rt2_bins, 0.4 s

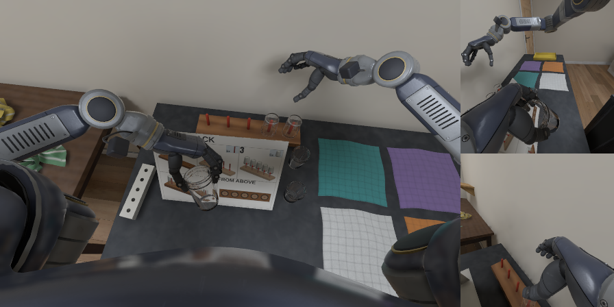R 541 -120 359, -1 52 -85, 85 45 27, 78, tips 15 0 124, 21 93 126, 4 93 126, -12 94 121, -27 92 108. L 236 89 345, -49 -27 -83, -41 91 -5, 54, tips 16 -11 124, 21 -78 125, 4 -81 125, -12 -75 121, -28 -90 109. Base. Head 6 64. Camera 95 6 800, 43 4 -90, 10 -99 0

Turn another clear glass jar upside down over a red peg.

0 116 127 139 159 143 119 48 128 128 128 128 128 128 128 128 128 128 128 128 128 128 128 151 132 145 117 158 169 151 128 128 128 128 128 128 128 128 128 128 128 128 128 128 128 128 128 128 128 128
